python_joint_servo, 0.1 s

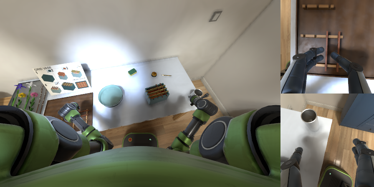R joints 38 -17 134 23 -78 103, 381 -446 217, 19 -49 -85, -86 -49 9, 126, tips 0 -75 146, 12 74 147, -12 74 147. L joints 51 -6 105 14 -62 129, 339 568 87, -12 30 -95, 98 17 -8, 17, tips 0 18 146, 12 -16 147, -12 -16 147. Torso joints 662. Base. Camera 97 0 909, 48 0 -88, 0 -100 0
right.servo_j([0.658, -0.303, 2.336, 0.406, -1.354, 1.793])
right.gripper.move(0.126)
right.move_thumb(0.000, -0.075, 0.146)
right.move_index(0.012, 0.074, 0.147)
right.move_middle(-0.012, 0.074, 0.147)
left.servo_j([0.894, -0.099, 1.829, 0.238, -1.082, 2.245])
left.gripper.move(0.017)
left.move_thumb(0.000, 0.018, 0.146)
left.move_index(0.012, -0.016, 0.147)
left.move_middle(-0.012, -0.016, 0.147)
torso.move(0.662)
base.move(0.000, 0.000, 0.000)

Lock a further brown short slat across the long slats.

left.servo_j([0.938, -0.074, 1.736, 0.236, -1.009, 2.233])
left.move_thumb(0.000, 0.018, 0.145)
left.move_index(0.012, -0.015, 0.147)
